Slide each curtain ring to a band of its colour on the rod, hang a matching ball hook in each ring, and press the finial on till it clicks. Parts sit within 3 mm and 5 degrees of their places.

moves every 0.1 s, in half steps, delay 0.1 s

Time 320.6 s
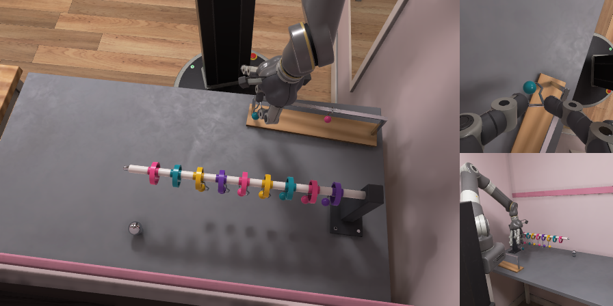C567 R515692365476596510486486598018t500478676i530603673m500519678r470597676e549564433

R385532490486484506500e499514477
R389540491485484508500e489516468
R391550492486484509500e487524458
R395558494486482512500e475526450
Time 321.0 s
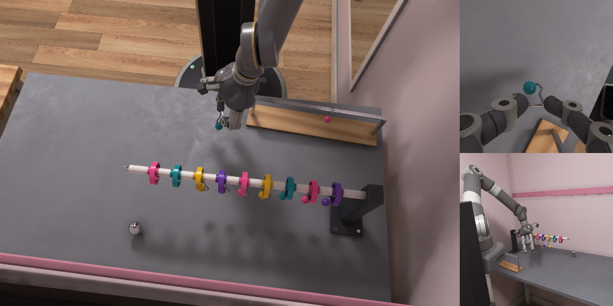C567 R487702363470595496473495596018t500478676i530603673m500519678r470597676e547568426

R402566495488482513500
R415574495488482513500
R443578500491486510500
R482570505
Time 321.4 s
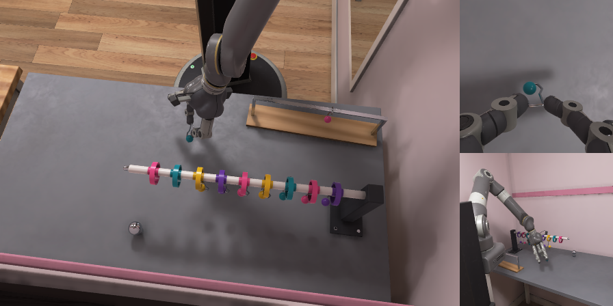C567 R470716362464592486462499593018t500478676i530603673m500519678r470597676e539573416

R512556511497498503500
R528538514
R535526515
R533522514
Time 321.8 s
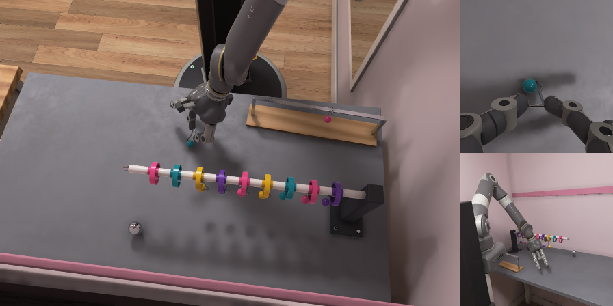C567 R474727365463591484461500592018t500478675i530603673m500519678r470597676e539580409

R529526513
R527528511
R519522509
R510510504
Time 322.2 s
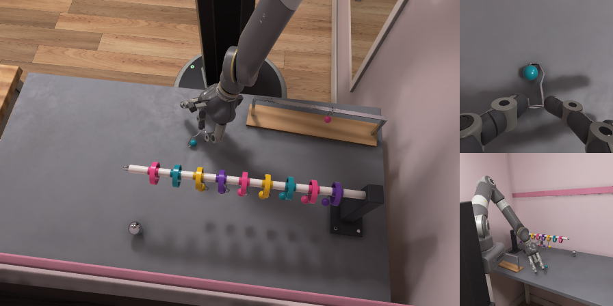C567 R479732367462591484461500592018t500478675i530603673m500519678r470597676e542582409

hold
hold
R500498500t500505498i500503498m500492497
R499498499t500502499i500501499m500497499
R499496499t500499500i500501500m500501500
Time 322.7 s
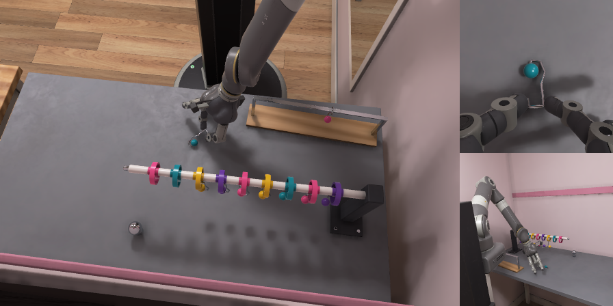C567 R480733367463591484461500592018t500478675i530603673m500519678r470597676e542583409

R497496500t500498500m500502500
R496490499501502501500t500497500m500503500
R491484495503506503500t500496500i500501499m500504500
R488488492505510507500t500492500i500511493m500508500r500513492
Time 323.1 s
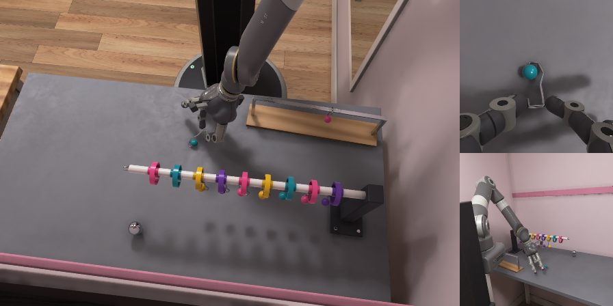C567 R479731367462591485461500592023t500476676i530603673m500522678r470597676e543583410

R487496491508512510500i500514490r500517490
R487500491508512510500i500516488r500516490
R488500492506510508500r500516489
Ri500509493r500512491
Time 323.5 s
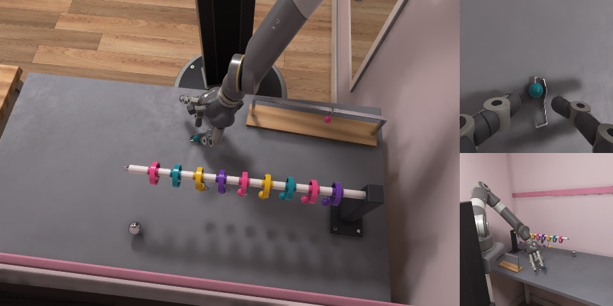C567 R476730365456590492469493595037t500469676i530614666m500529678r470612667e554592412

R499500499501502501500i500509492
Ri500505496r500504497
Ri500503497
R500502500
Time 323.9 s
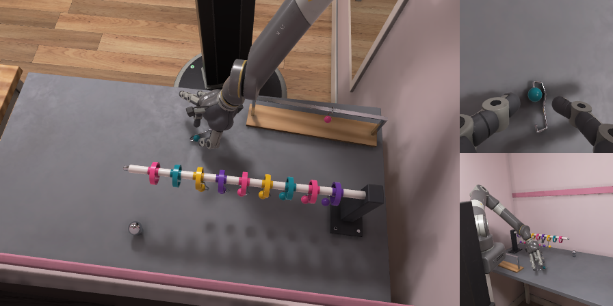C567 R475730365454589495472491596038t500468676i530624658m500530678r470623659e557595412

R494516500i500502498
R490532499500502500500
R487536499
R487530499
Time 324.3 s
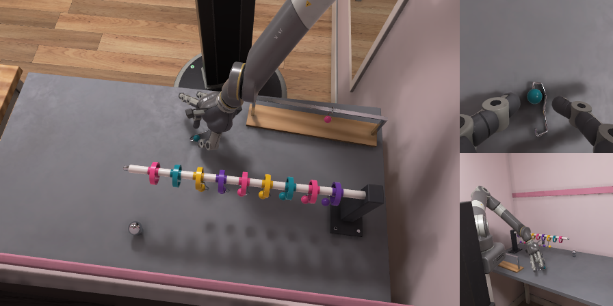C567 R474733365454589496473491596038t500468676i530622659m500530678r470624657e556598410

R493516499
R497504500
hold
hold
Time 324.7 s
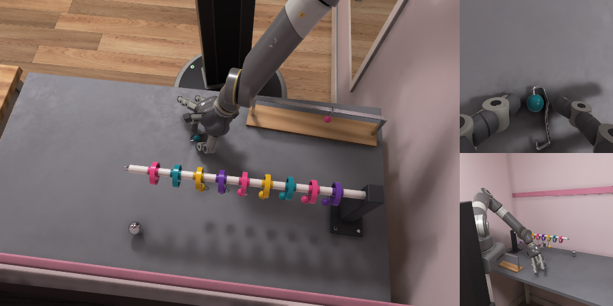C567 R473737364454589495473491596038t500468676i530623659m500530678r470624657e554601407

Rt500503501i500502498m500495500
Rt500504501m500494500
Rt500505500m500494500
Rt500506500i500502498m500494500
Rt500506500m500494500
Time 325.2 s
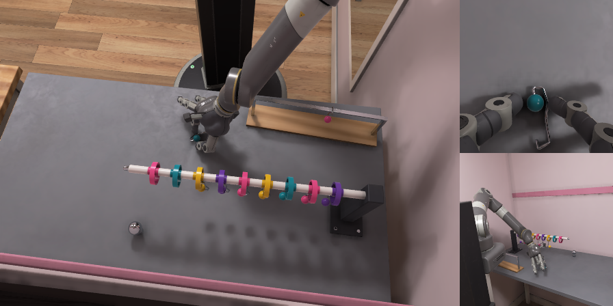C567 R473737364454589495473491596029t500472676i530622659m500524678r470624657e554600407

Rt500506500m500494500
Rt500506500m500494500
Rt500506500m500494500
Rt500502499m500496498
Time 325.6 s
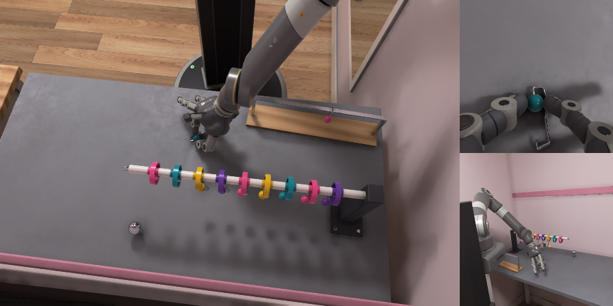C567 R473737364454589495473491596017t500478676i530622660m500518679r470624657e554600407

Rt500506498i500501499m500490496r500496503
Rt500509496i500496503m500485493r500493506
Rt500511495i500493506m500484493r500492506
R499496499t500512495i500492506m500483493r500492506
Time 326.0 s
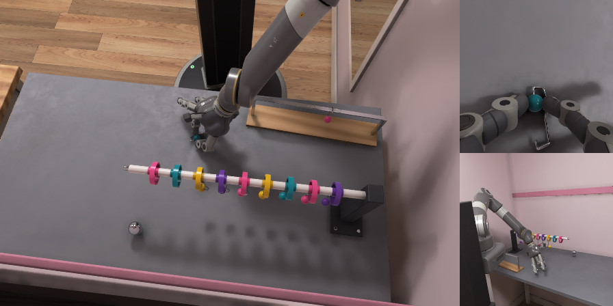C567 R473737364454589495473491596015t500478676i530617663m500516678r470620661e554600407

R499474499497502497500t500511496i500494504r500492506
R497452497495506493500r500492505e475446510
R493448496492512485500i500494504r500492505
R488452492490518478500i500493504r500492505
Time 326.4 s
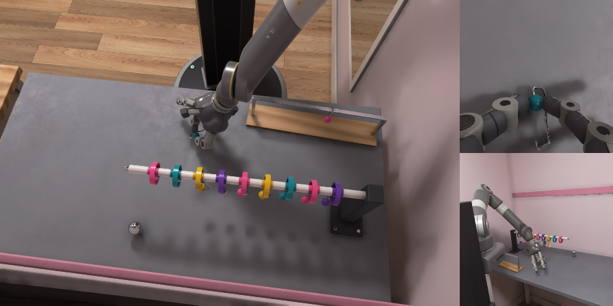C567 R472731364458590494476495597014t500479676i530610669m500516678r470609668e552594408

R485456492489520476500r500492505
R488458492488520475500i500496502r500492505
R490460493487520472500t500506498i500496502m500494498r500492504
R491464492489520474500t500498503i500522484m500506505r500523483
